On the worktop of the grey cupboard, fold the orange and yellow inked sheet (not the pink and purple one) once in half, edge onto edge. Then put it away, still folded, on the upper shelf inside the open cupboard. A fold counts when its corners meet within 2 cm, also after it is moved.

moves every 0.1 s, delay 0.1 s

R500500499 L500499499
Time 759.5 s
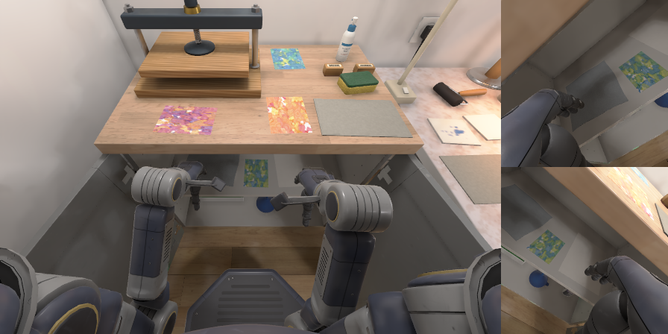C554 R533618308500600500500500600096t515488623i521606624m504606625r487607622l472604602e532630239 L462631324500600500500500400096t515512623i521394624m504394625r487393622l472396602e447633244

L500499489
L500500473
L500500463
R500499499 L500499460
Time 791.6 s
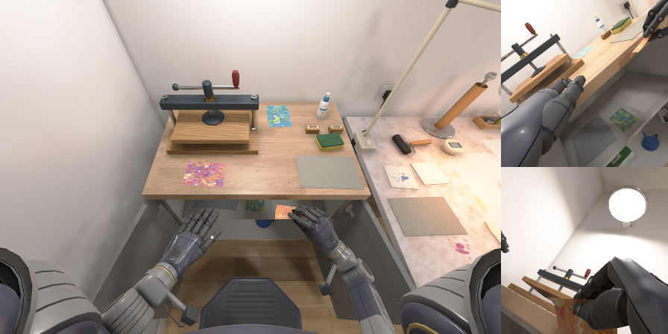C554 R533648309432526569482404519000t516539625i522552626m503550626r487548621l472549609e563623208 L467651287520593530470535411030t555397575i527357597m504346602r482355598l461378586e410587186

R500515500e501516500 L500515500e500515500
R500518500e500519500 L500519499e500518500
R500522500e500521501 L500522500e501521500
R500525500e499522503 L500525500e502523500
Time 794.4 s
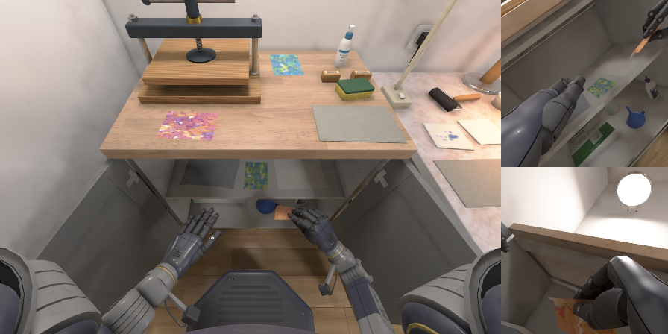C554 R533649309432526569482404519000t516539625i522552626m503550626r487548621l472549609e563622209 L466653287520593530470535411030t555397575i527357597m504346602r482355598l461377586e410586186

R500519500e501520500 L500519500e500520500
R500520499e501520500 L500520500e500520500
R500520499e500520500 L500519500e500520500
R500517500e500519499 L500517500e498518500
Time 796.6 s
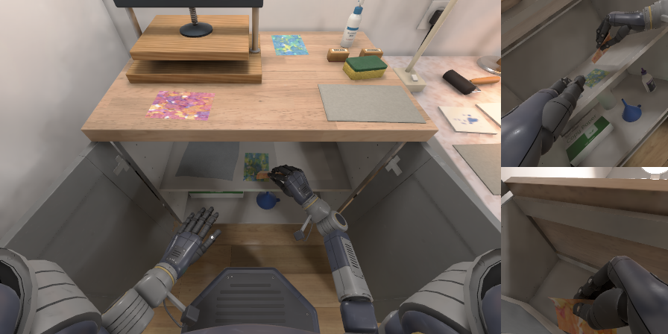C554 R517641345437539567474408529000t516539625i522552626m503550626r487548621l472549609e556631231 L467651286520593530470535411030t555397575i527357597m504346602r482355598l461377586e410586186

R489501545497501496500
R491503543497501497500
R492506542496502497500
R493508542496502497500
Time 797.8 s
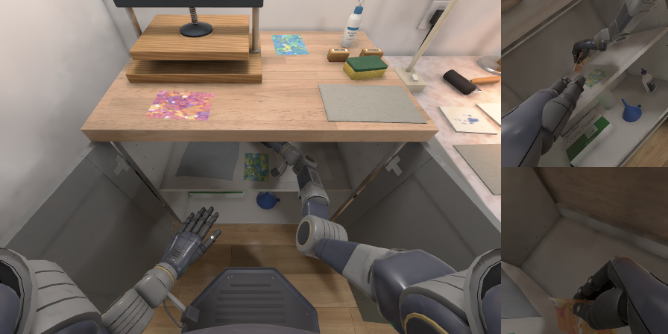C554 R508652398447557563464418544000t516539625i522552626m503550626r487548621l472549609e541619285 L467651286520593530470535411030t555397575i527357597m504346602r482355598l461377586e410586185

R500516503
R500512502
R500507501t503534483
hold
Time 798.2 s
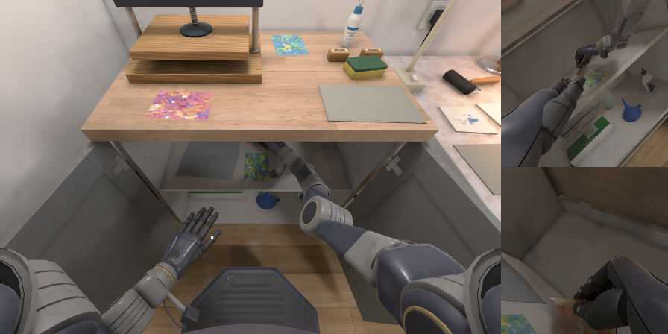C554 R507659400448557564464418544000t516540625i522552626m503550626r487548621l472549609e544613293 L467651286520593530470535411030t555397575i527357597m504346602r482355598l461377586e410586185

hold
hold
Rm502490495
Rt502524489i498487494m501496497r500504501l499505500
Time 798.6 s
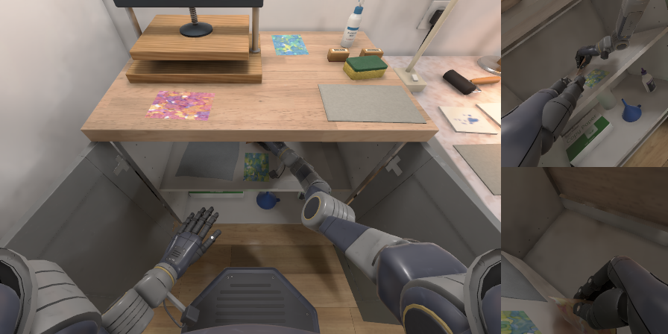C554 R507660401448557563464418544000t516540625i522553626m503550626r487548621l472549609e545612295 L467651286520593530470535411030t555397575i527357597m504346602r482355598l461377586e410586185

Rt500504497i499502498m500507499r500511501l499513501
Rt499489500i499512500m500514500r500515501l500521501
Rt499486500i500514500m500512499r501510500l501515500
Rt499485501i500512499m500512500r501508499l501507499
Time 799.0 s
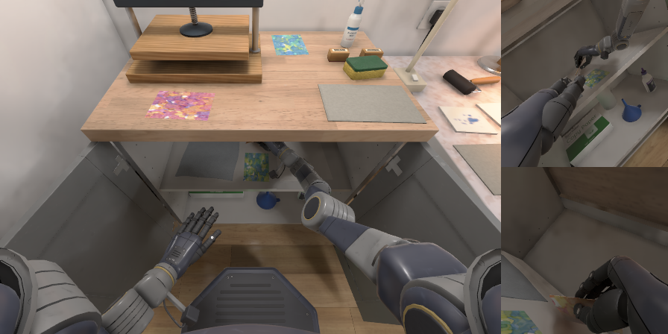C554 R507660401448557563464418544009t516536624i521560626m504560625r487560622l471565610e545613295 L467651286520593530470535411030t555397575i527357597m504346602r482355598l461377586e410586185

Rt499493500i500505499m500505500r500506499l501502499
Rt500499500i500500499r500505500
Ri500498500m500499500
hold
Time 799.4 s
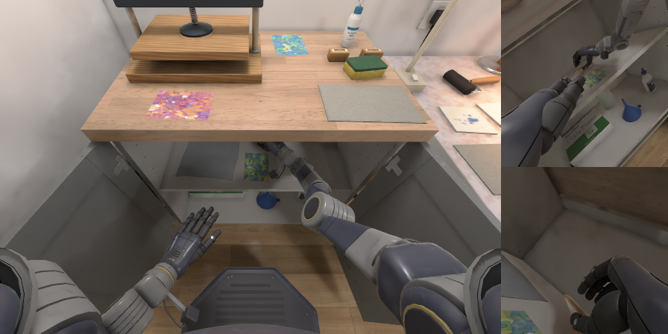C554 R507660401448557563464418544026t515527624i521567625m504567625r488567622l473569609e545613295 L467651286520593530470535411030t555397575i527357597m504346602r482355598l461377586e410586185

hold
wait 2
R502502497497500498500
R503505495495499496500
R504507494493499494500
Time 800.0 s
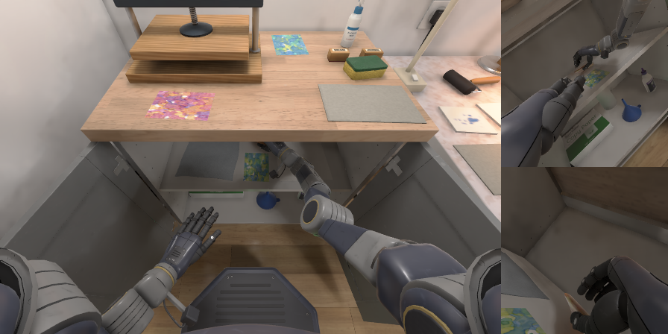C554 R508661400449560561462420546024t515527624i521566625m504566625r488567622l473569609e544614293 L467651286520593530470535411030t555397575i527357597m504346602r482355598l461377586e410586185

R505507493493500494500
R507505490495500495500
R510501488497500497500
R512497485498500499500
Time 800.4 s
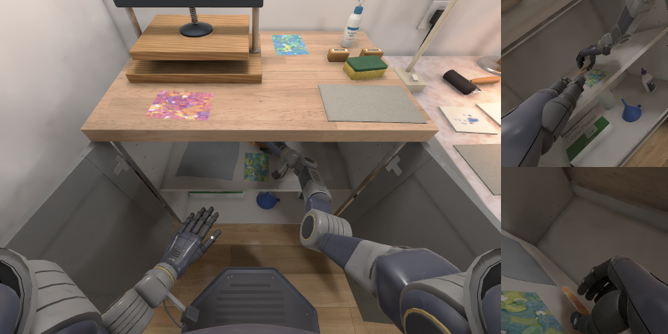C554 R511664396454569556455428553024t515527624i521566625m504566625r488567622l473569609e544619287 L467651286520593530470535411030t555397575i527357597m504346602r482355598l461377586e410586185

R513493483
R515484481
R516477479
R516475473
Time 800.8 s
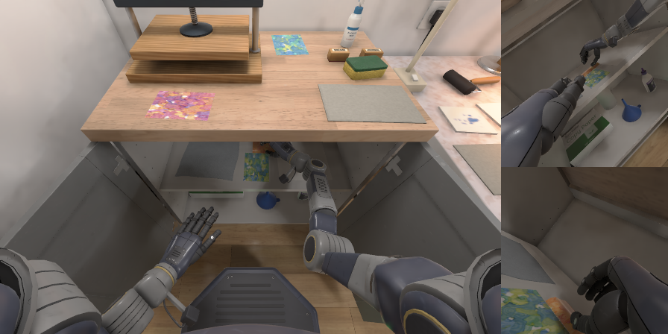C554 R517659389454570555455429554024t515527624i521566625m504566625r488567622l473569609e545625277 L467651286520593530470535411030t555397575i527357597m504346602r482355598l461377586e410586185

R514476466
R512479460
R511481456
R510482453
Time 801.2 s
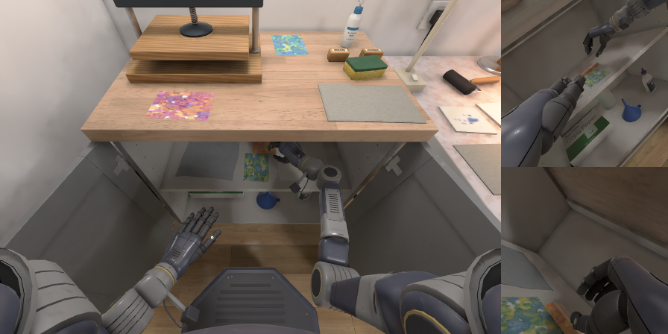C554 R523650373454570555455429554024t515527624i521566625m504566625r488567622l473569609e548631260 L467651286520593530470535411030t555397575i527357597m504346602r482355598l461377586e410586185

R509482453
R509482454
R509482455
R508485459
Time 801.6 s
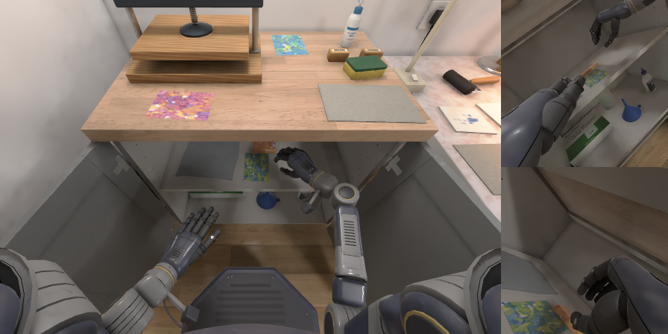C554 R527642352454570555455429554024t515527624i521566625m504566625r488567622l473569609e551633240 L467651286520593530470535411030t555397575i527357597m504346602r482355598l461377586e410586186

R507488467
R504493481
hold
hold
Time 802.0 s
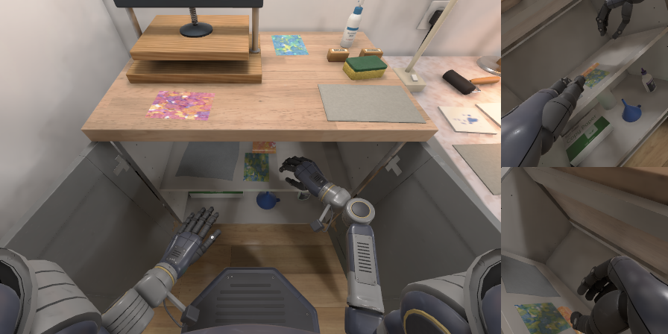C554 R529638341454570555455429554024t515527624i521566625m504566625r488567622l473569609e554631227 L467651287520593530470535411030t555397575i527357597m504346602r482355598l461377586e410586186

hold
hold
hold
R501500500
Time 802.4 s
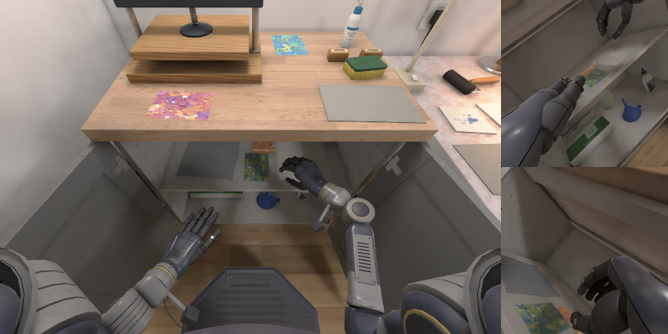C554 R529638341454570555455429554024t515527624i521566625m504566625r488567622l473569609e554631227 L467651286520593530470535411030t555397575i527357597m504346602r482355598l461377586e410586186

hold
hold
hold
hold
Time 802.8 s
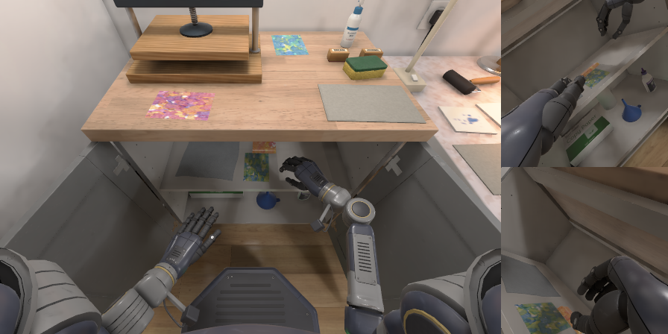C554 R529638341454570555455429554024t515527624i521566625m504566625r488567622l473569609e554631227 L467651286520593530470535411030t555397575i527357597m504346602r482355598l461377586e410586186

done
